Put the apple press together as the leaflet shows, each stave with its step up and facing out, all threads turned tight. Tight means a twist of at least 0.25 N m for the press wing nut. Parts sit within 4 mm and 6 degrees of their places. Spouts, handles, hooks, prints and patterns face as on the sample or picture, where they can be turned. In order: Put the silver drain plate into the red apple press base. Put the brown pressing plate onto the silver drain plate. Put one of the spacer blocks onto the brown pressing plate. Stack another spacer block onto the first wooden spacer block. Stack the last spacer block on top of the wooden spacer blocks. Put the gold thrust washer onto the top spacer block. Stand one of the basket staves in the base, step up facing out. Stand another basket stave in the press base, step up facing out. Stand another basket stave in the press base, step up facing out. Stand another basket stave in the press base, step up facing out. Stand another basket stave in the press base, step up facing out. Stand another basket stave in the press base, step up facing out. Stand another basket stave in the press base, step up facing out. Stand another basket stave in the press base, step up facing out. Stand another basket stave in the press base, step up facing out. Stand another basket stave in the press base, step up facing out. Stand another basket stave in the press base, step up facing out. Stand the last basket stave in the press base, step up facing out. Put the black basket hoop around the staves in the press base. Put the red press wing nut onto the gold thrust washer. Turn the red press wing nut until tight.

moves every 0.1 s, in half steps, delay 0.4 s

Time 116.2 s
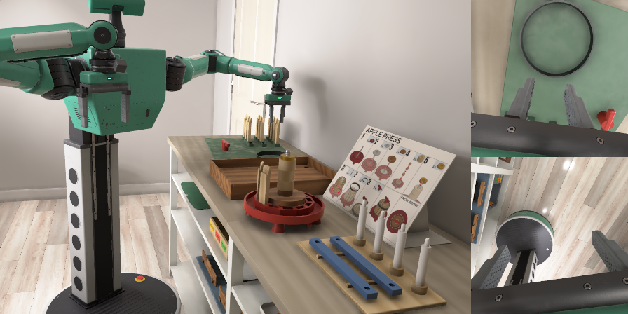C515 R419555524500600500437501423110e328515507 L551590753500600500403500475040e466525792

L514500624502506499500e513504497
L512500608502506500500e520506494
L508500578e520508494
L506500546
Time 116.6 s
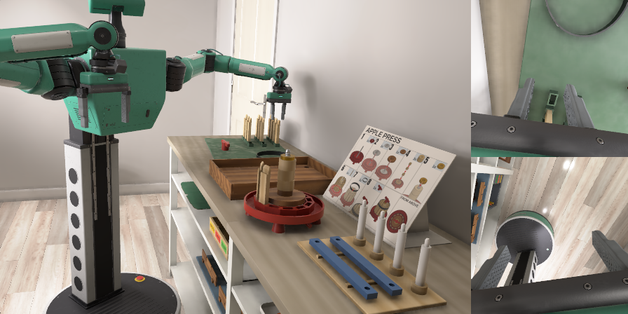C515 R419555524500600500437501423110e328515507 L555591785500600499402500480040e463525793

L501498521
L499496504500500498500
L499496498
hold
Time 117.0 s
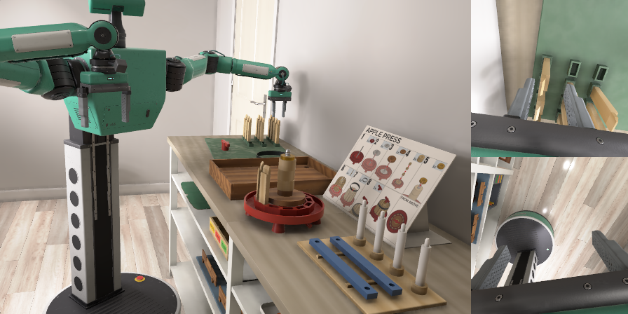C515 R419555524500600500437501423110e328515507 L557591804499600500402499483040e466527792

hold
hold
L497498497
L495498495
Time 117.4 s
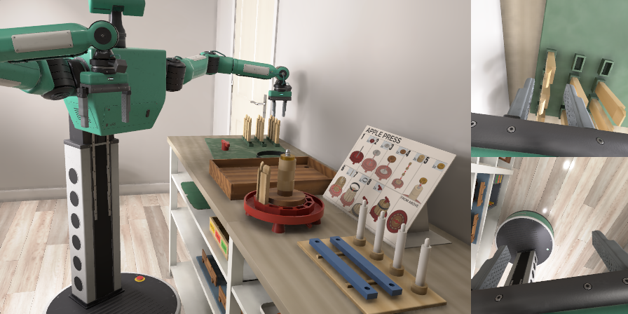C515 R419555524500600500437501423110e328515507 L558591807500600500401500483040e466527792

hold
hold
hold
L498506501
L498518501
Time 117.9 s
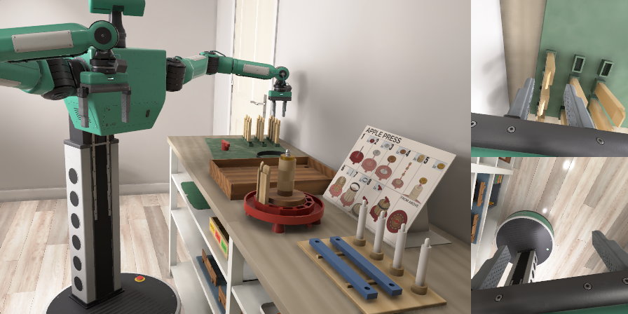C515 R419555524500600500437501423110e328515507 L558591806500600500401500483040e466527792

L498538501
L500552502
L498550500
L498538500
L496526499
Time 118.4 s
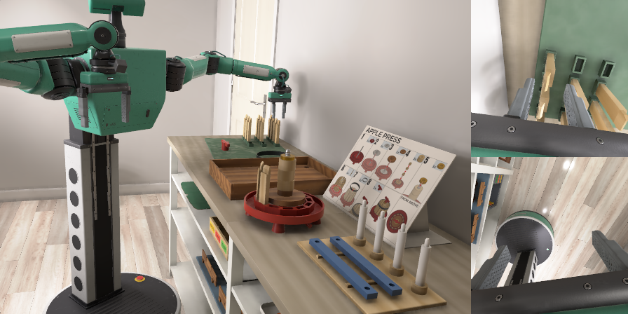C515 R419555524500600500437501423110e328515507 L558596806500600500402500483040e467527792

L496516499
L498506500
hold
hold
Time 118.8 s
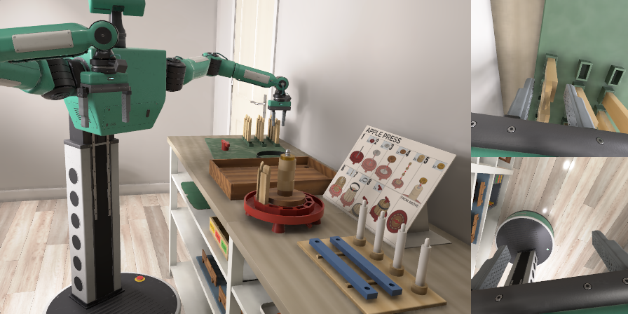C515 R419555524500600500437501423110e328515507 L558605807500600500401500483040e468528791

L496498501500500500460
hold
hold
L498496500
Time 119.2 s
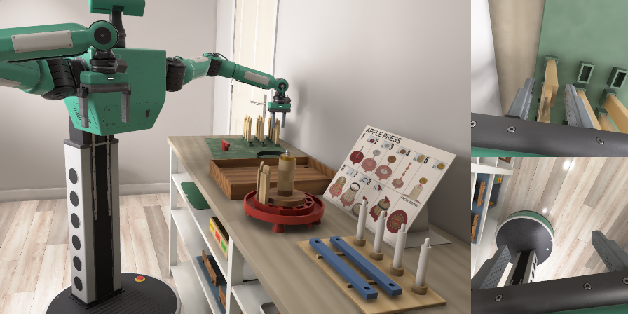C515 R419555524500600500437501423110e328515507 L558606807500600500401500483040e469529791

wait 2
L498482500e498502501
L499466498e495504503
L498442491
L499428479500498498500
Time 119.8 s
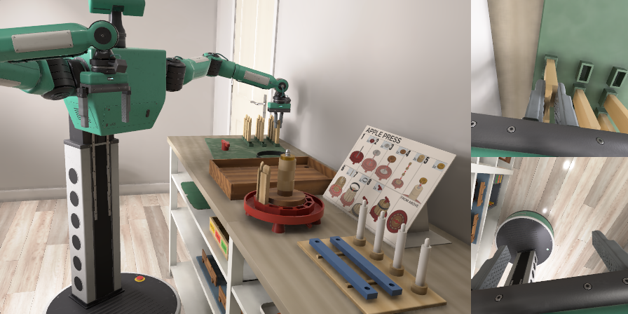C515 R419555524500600500437501423110e328515507 L558606807500600500401500483013e469528791

L497436452500496500500
L500460422500494500500
L504480394500490500500e504498499
L504490376500488500500e513506497
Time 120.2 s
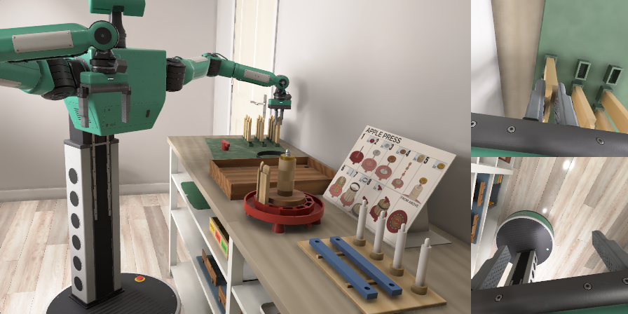C515 R419555524500600500437500423110e328515507 L558598805500600500402500483013e467527792

L505494366498488500500
L503494365498488500500
L503494363498488501500
L505494366498488501500
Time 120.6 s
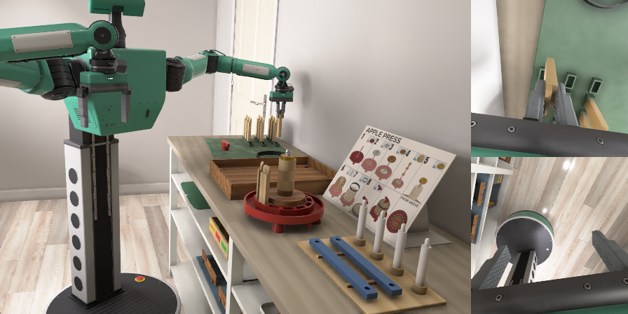C515 R419555524500600500437501423110e328515507 L559591791500600501402500478013e466526792

L505496366498488500500
L505496366500486500500e557518474
L505494366500486500500e565528470
L505494366498488500500
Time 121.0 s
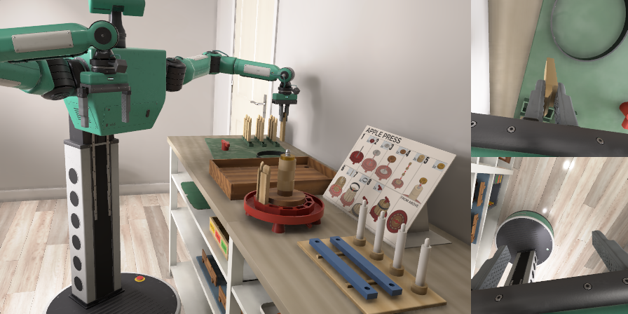C515 R419555524500600500437500423110e328515507 L560590759500600500405500468013e474527789

L505494366498488500500
L504496367500488500500
L505494366500488500500
L504494367500488500500
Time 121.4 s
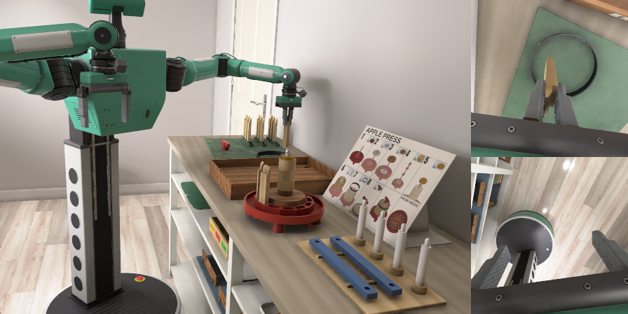C515 R419555524500600500437501423110e328515507 L561590734500600500408500460013e483530785

L504496367500488500500
L504496367498488500500
L505494366498488500500
L505494366498486500500
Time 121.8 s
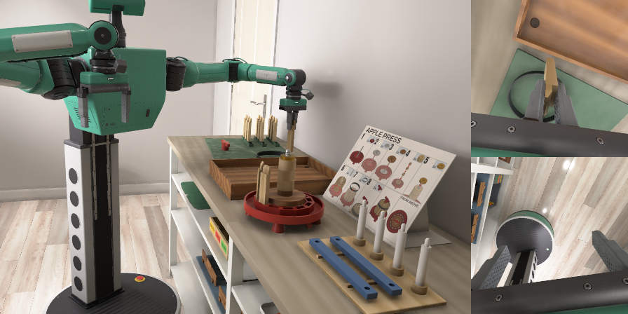C515 R419555524500600500437501423110e328515507 L563589702500600500413500452013e503536770

L505494366500486500500
L504494367500488500500
L504494367500488500500
L504494367499488498500e544508383
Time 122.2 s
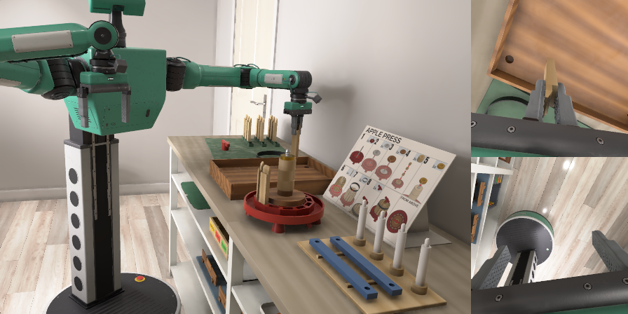C515 R419555524500600500437501423110e328515507 L564589678500600500417500445013e515540757

L504496367499488498500e536502379
L504494367500488500500e530498370
L506494368500488500500
L506494368499488498500
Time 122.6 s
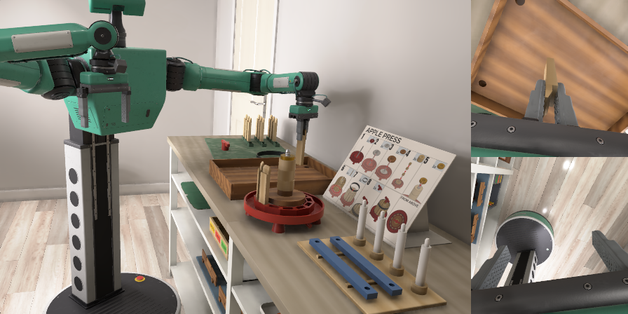C515 R419555524500600500437501423110e328515507 L566588646500600500423500436013e529544727

L507494366499488498500
L504496367498488500500
L502496369498488500500
L496496370499486498500
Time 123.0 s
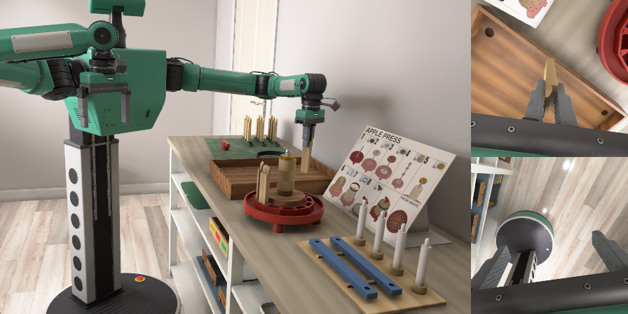C515 R419556524500600500437501423110e328515507 L567588617500600501429500429013e534544700

L477494371500486498500
L456494379500486498500
L433494392498484500500
L413496408498484500500
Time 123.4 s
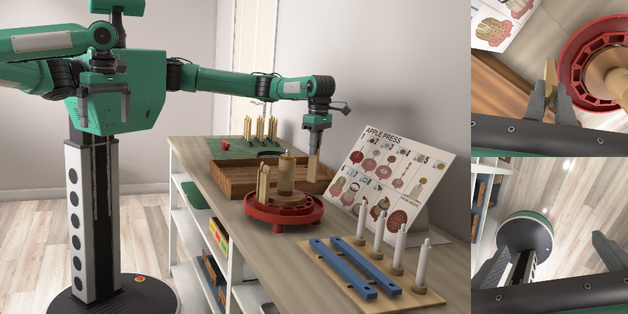C515 R419555524500600500437501423110e328515507 L568587589500600500436500423013e530542671

L398496427498486500500
L392496444498488500500
L408504464500490500500
L429510477500494502500
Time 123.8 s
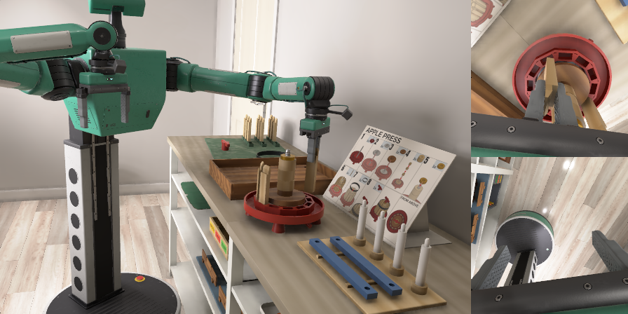C515 R419556524500600500437501423110e327515507 L559587566500600501444501417013e523540652

L459520490500496502500
L484524498
L497518503
hold
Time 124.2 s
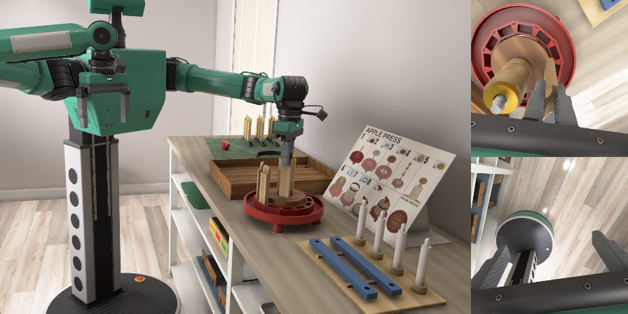C515 R418555524501600500437501423110e328515507 L539587553501600500451501413013e519541644

hold
hold
hold
hold
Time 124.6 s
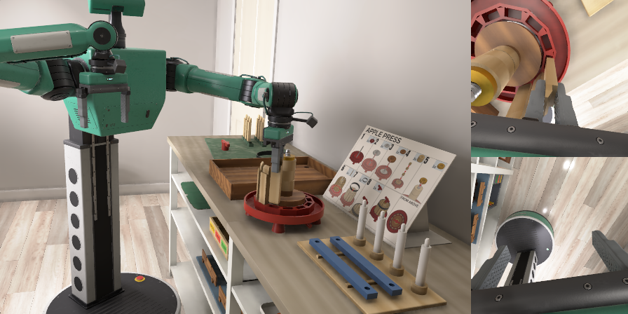C515 R419556524500600500437501423110e328515507 L533591551500600500453500412013e518544643

L501498506
L500498508
hold
hold
hold
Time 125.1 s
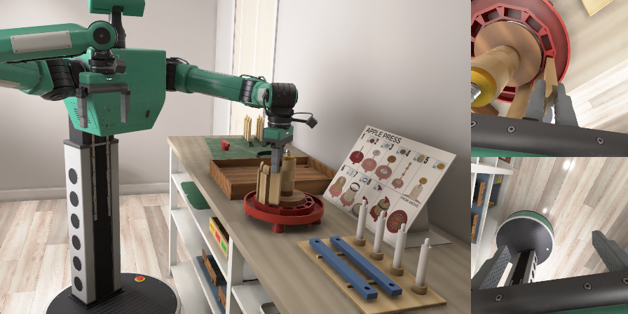C515 R419556524501600501437501423110e328515507 L533591551500600500453500412013e518544644

L500504502
L500510502
L499514504
L499514504
L499514504
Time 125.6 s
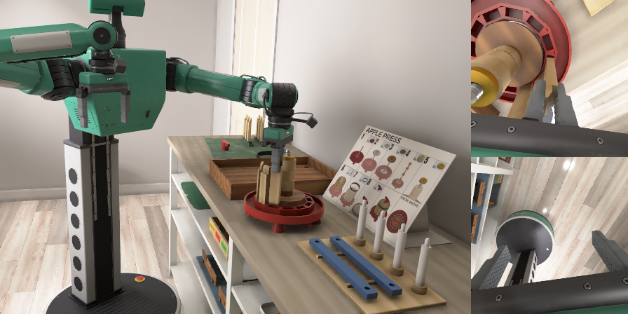C515 R419556524501600500437501423110e328515507 L533591552500600500453500412013e518544644

L499516504
L499520504
L499520504
L499516504
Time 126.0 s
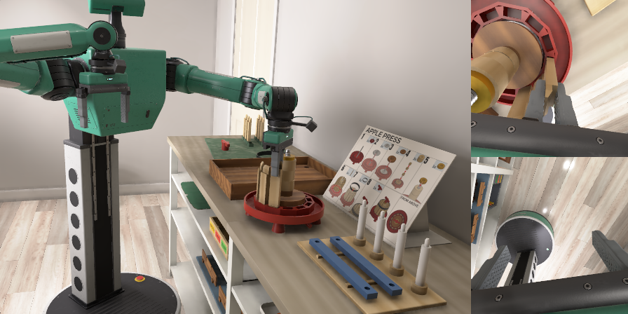C515 R419556524501600501437501423110e328515507 L533594552500600500453500412013e518545644

L499510504
hold
hold
L499500504500500500527
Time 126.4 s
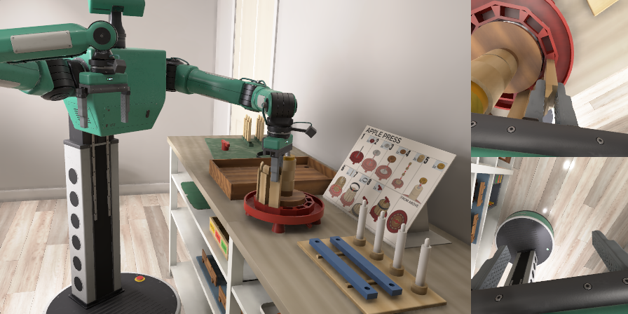C515 R419556524501600500437501423110e328515507 L533599552501600500453500412013e518548644

hold
hold
hold
hold
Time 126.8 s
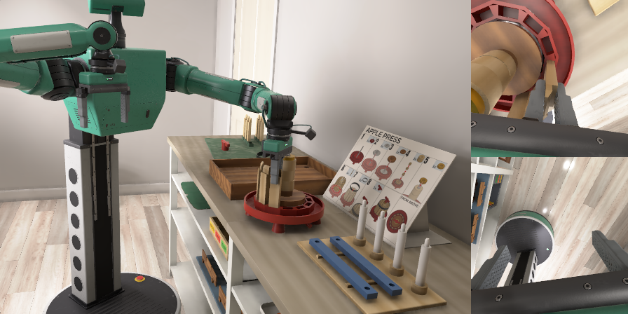C515 R419556524501600500437501423110e328515507 L533600552501600500453500412015e518548644

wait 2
L500484502
L499464504
L497438505
L496426509
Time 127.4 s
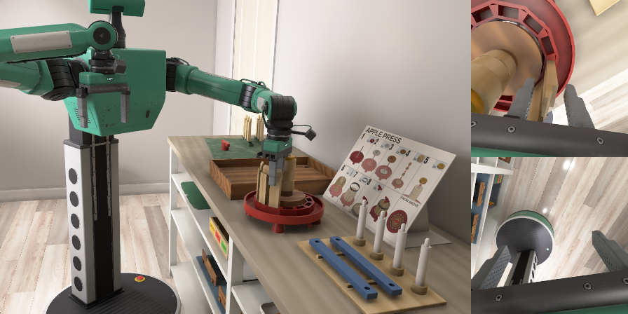C515 R419556524501600500437501423110e328515507 L533600552501600500453500412040e518548644

L489438522500502500500
L481464539500504500500
L472486567500508500500
L468498593500510500500
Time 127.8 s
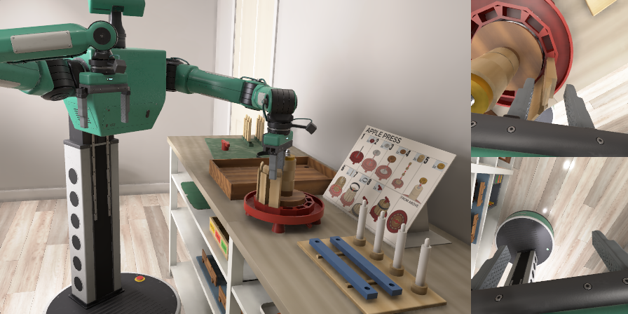C515 R419556524501600501437501423110e328515507 L533594552501600500453500412040e519545645

L470502618500512502500
L475502634500514502500
L482504640502514500500
L488504641502514500500
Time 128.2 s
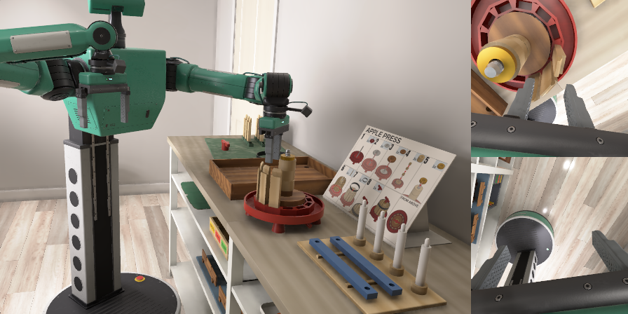C515 R419556524501600501437501423110e328515507 L530585559501600500450500413040e523542652

L494504640501514502500
L496504641501514502500
L498504641501512502500
L496504641502512500500
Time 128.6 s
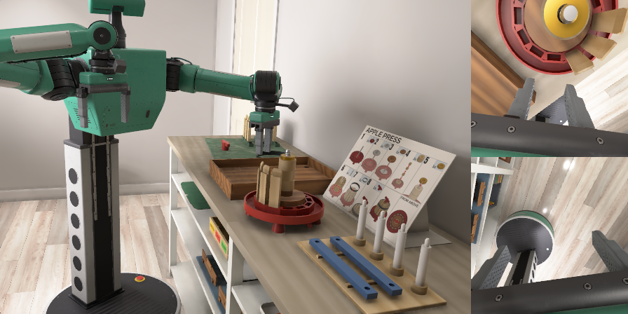C515 R419555524501600501437501423110e327515507 L525585585502600499442500418040e532545677

L498502641500514500500
L496504641500514500500
L496504641501514502500
L496504641501514502500
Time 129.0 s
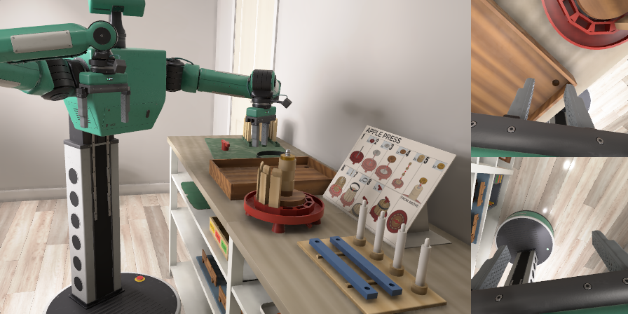C515 R419555524501600501437501423110e327515507 L524586618501600499434500425040e532547713

L498502639502514500500
L496502639502514500500
L497502637500514500500
L496502639500512500500
